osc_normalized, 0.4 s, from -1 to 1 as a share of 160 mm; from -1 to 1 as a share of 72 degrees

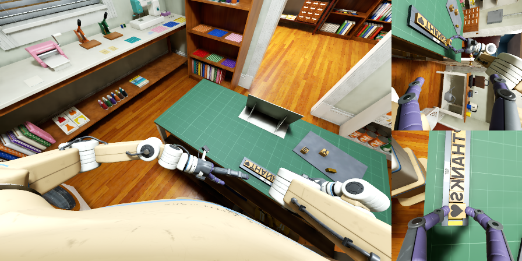R 288 -387 914, 25 26 -93, 89 -43 11, 27, tips 0 -21 145, 0 23 146. L 230 -93 1051, -8 -94 -34, -3 -34 94, 126, tips 0 75 146, 0 -74 147. Base. Head 10 55. Camera 86 12 1543, 56 10 -82, 17 -98 0

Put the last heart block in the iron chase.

[0.002, 0.004, -0.058, 0.000, 0.000, 0.000, 0.81, 0.000, 0.000, 0.000, 0.000, 0.000, 0.000, 0.000, 0.000, 0.000, 0.000, 0.000, 0.000, -1.00, 0.000, 0.000, 0.000, 0.000, 0.000, 0.000, 0.000, 0.000, 0.000, 0.000, 0.000]
